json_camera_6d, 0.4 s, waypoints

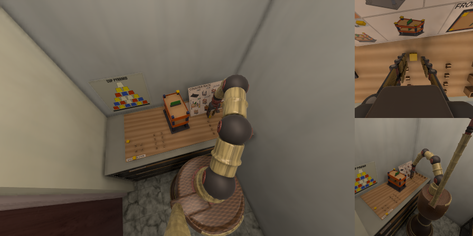R 334 -35 1194, 0 53 85, 98 -19 11, 42. Base. Camera 1054, 0 -53 -85
{"arm": {"position": [0.334, -0.035, 1.194], "rotation": [-0.216, -0.829, 0.515, 0.976, -0.186, 0.110], "gripper": 0.042}, "base": [0.000, 0.000, 0.000]}

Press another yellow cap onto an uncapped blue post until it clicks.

{"arm": {"position": [0.332, -0.035, 1.194], "rotation": [-0.216, -0.829, 0.515, 0.976, -0.186, 0.110], "gripper": 0.042}, "base": [0.000, 0.000, 0.000]}
